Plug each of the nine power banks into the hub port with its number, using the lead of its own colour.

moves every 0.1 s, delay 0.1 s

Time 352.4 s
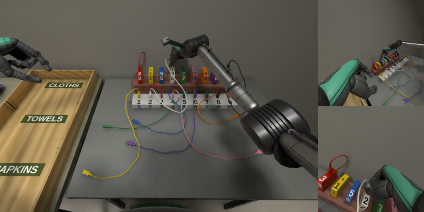C550 R517604405473595518501482598001t517536624i515560626m507545562r490543556l478542551e561569293 L424562333558582503465528410013t515473624i515433626m506456574r490460566l478461560e389578243 E500548

R502504498505495499500i502488496
R501505499503497500500
R500505500i502489496
R500503499
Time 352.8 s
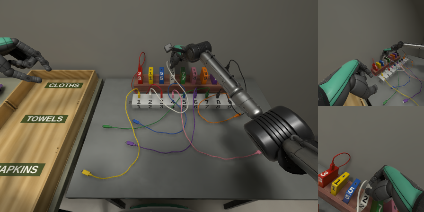C550 R517606404472593523494475597002t516536625i516560626m507545562r490543556l478542551e563572291 L423562333558582503465528410013t515473624i515433626m506456574r490460566l478461560e389578243 E500548

R502503498t500510497
R505502498499500500500
R506501499497501500500t500512496i502487496
R507501502494502500500t501515495i502486495
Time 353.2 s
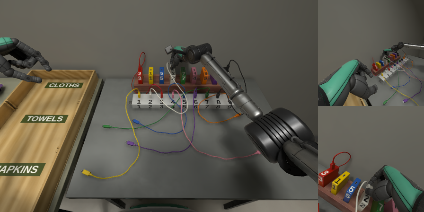C550 R518607404472593523494475597002t516536625i516560626m507545563r490543556l478542551e564573290 L424562333558582503465528410013t515473624i515433626m506456574r490460566l478461560e389578243 E500548

R507501504492502500500t501517494i502484494
R507501505491502500500t502518493i503482493
R506502505491502500500t502520492i503481493
R503503504494501500500t502521492i504480492
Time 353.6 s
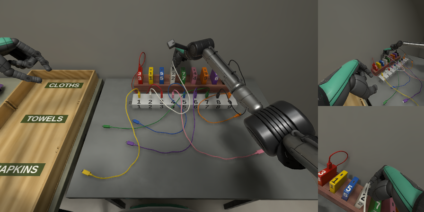C550 R520607405472595515497484599001t516536625i516559626m507545563r490543556l478542551e563569293 L424562333558582503465528411013t515473624i515433626m506456574r490460566l478461560e389578243 E500548

R501505502
R500505501
R500505501
hold
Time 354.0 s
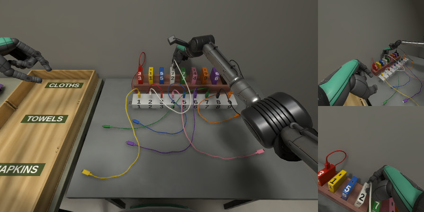C550 R521607406472595510498489599001t514536624i520559626m507545563r490543556l478542551e560565296 L424562333558582503465528411013t515473624i515433626m506456574r490460566l478461560e389578243 E500548

R499503500
hold
hold
hold
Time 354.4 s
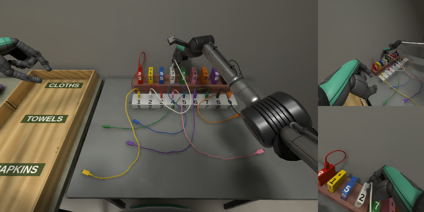C550 R521607406472595510498489599000t513537624i520559626m507545563r490543556l478542551e560565295 L424562333558582503465528411013t515473624i515433626m506456574r490460566l478461560e389578243 E500548

hold
hold
hold
hold
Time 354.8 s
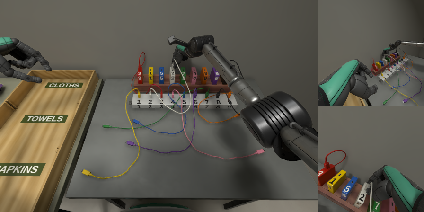C550 R521607406472595510498489599000t513537624i520559626m507545563r490543556l478542551e560565295 L424562333558582503465528411013t515473624i515433626m506456574r490460566l478461560e389578243 E500548

hold
hold
hold
hold
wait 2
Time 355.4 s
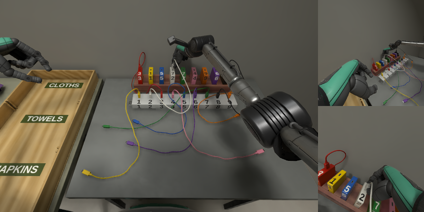C550 R521607406472595510498489599000t513537624i520559626m507545563r490543556l478542551e560565295 L424562333558582503465528411013t515473624i515433626m506456574r490460566l478461560e389578243 E500548

hold
hold
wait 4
R499503500499501500500
R498504500499506500500
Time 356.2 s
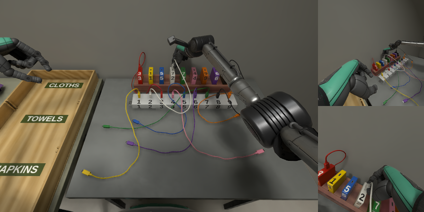C550 R521607406472595510498489599000t513537624i520559626m507545563r490543556l478542551e560565295 L424562333558582503465528411013t515473624i515433626m506456574r490460566l478461560e389578243 E500548

R497504499500511500500
R497504499500514500500
R498504500500512499500
R498504501500504499500
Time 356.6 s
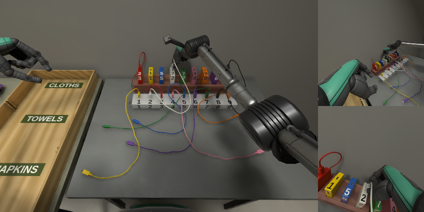C550 R520607406473595514513489599000t512537624i520559626m507545563r490543556l478542551e559567295 L424562333558582503465528411013t515473624i515433626m506456574r490460566l478461560e389578243 E500548

R499504501499496500500
R501504501499496500500
R501504501500501500500
hold
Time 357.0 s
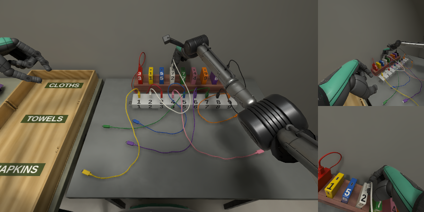C550 R520607406473595514513489599000t511538624i520559626m507545563r490543556l478542551e559567295 L423562333558582503465528411013t515473624i515433626m506456574r490460566l478461560e389578243 E500548

hold
hold
hold
hold
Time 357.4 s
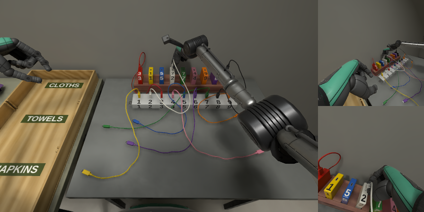C550 R520607406474595514514489598000t511538624i520559626m507545563r490543556l478542551e559567295 L424562333558582503465528411013t515473624i515433626m506456574r490460566l478461560e389578243 E500548

hold
hold
hold
hold
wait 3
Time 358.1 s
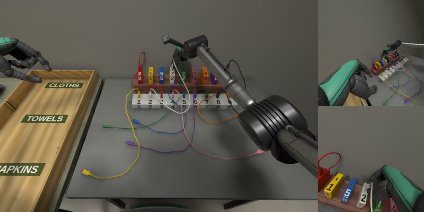C550 R520607406474595514514489598000t511538624i520559626m507545563r490543556l478542551e559567295 L424562333558582503465528411013t515473624i515433626m506456574r490460566l478461560e389578243 E500548

hold
hold
hold
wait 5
R499504500500506500500
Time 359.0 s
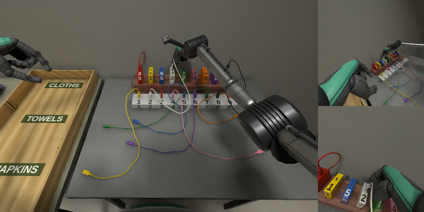C550 R520607406474595514514489598000t511538624i520559626m507545563r490543556l478542551e559567295 L424562333558582503465528411013t515473624i515433626m506456574r490460566l478461560e389578243 E500548

R498504500500512500500
R497504500499514500500
R498504501499512499500
R499504501500504499500
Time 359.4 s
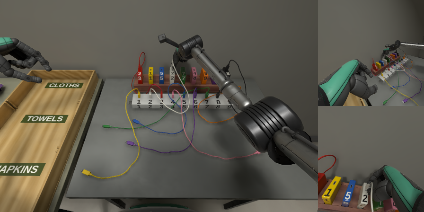C550 R519607406476595518530490595000t510538623i520558626m507545563r490543556l478542551e556568295 L424562333558582503465528411013t515473624i515433626m506456574r490460566l478461560e389578243 E500548

R500504501500496500500
R501505501500496500500
R501504502500501500500
hold
